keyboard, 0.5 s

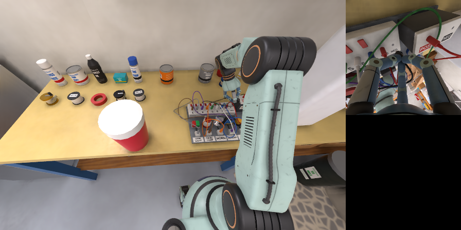R 377 523 478, 46 83 -32, 68 -56 -47, 4, tips 0 -14 146, 7 0 143, -9 0 144. Base. Head -5 55. Camera 639, 0 82 57, 100 0 0

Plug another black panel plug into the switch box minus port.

> a1 f20 w6 x4
